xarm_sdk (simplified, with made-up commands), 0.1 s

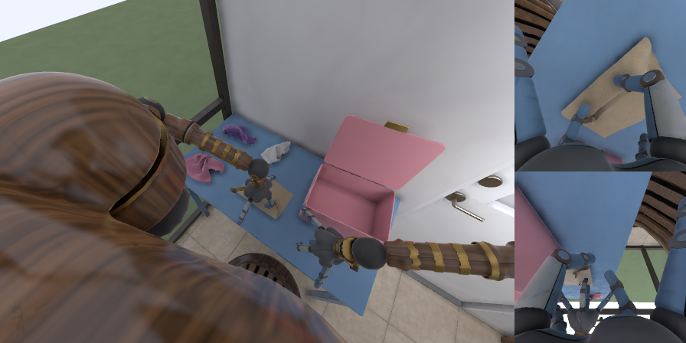R 325 -40 899, 0 42 -91, -71 64 29, 32, tips 0 -26 179, 146 0 157, 0 26 179, -145 0 159. L 392 248 831, 0 0 -100, 0 100 0, 71, tips 0 46 179, 146 0 158, 0 -45 179, -145 0 158. Base. Head 35 58. Camera 92 41 1685, 43 30 -85, 57 -82 0
right.set_servo_cartesian([325.3, -39.9, 899.0, 162.0, 17.6, -137.6])
right.set_gripper_position(140)
right.move_thumb(0.0, -26.1, 178.5)
right.move_index(146.3, 0.0, 157.1)
right.move_middle(-0.4, 25.6, 178.8)
right.move_ring(-144.9, -0.2, 158.6)
left.set_servo_cartesian([391.8, 247.9, 831.2, 179.9, -0.2, 179.9])
left.set_gripper_position(311)
left.move_thumb(0.0, 45.6, 179.0)
left.move_index(145.5, 0.0, 158.0)
left.move_middle(0.0, -45.5, 178.9)
left.move_ring(-145.4, 0.1, 157.8)
base.move(0.0, 0.0, 0.0)
head.move(35.1, 58.0)

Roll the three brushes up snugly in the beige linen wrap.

right.set_servo_cartesian([325.4, -39.9, 899.1, 162.0, 17.6, -137.6])
right.set_gripper_position(141)
right.move_thumb(0.0, -26.2, 178.5)
right.move_index(146.5, 0.0, 156.8)
right.move_middle(-0.4, 25.9, 179.0)
right.move_ring(-148.0, -0.2, 155.5)
left.set_servo_cartesian([391.9, 247.9, 828.6, 179.9, -0.2, 179.9])
left.set_gripper_position(312)
left.move_thumb(0.0, 45.0, 179.0)
left.move_index(146.1, 0.0, 158.0)
left.move_middle(0.0, -45.8, 179.0)
left.move_ring(-146.1, 0.1, 157.0)
base.move(0.0, -0.1, 0.0)
head.move(35.0, 58.0)
